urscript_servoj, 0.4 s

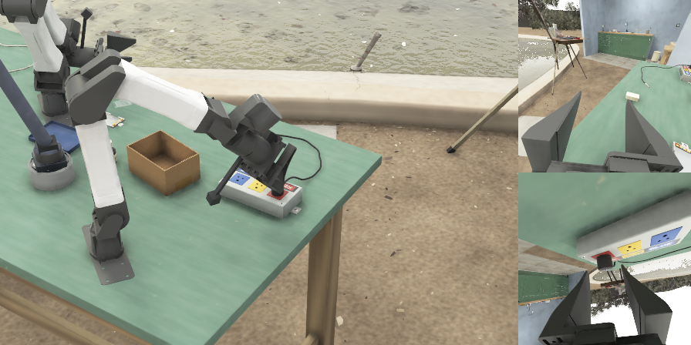R joints -6 -5 128 16 72 -19, 423 -296 74, 65 25 -72, -35 94 1, 54. L joints -62 -26 178 -11 9 120, 276 334 119, 92 -37 -13, -39 -91 -16, 75. Camera -126 -1684 1166, 29 76 -58, 93 -36 0
servoj([-0.0990, -0.0858, 2.2408, 0.2722, 1.2534, -0.3308]) # right
rq_move(71) # right
servoj([-1.0825, -0.4473, 3.1001, -0.1928, 0.1646, 2.0940]) # left
rq_move(0) # left

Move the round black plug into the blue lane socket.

servoj([-0.0679, 0.0090, 2.2285, 0.1756, 1.2687, -0.3242]) # right
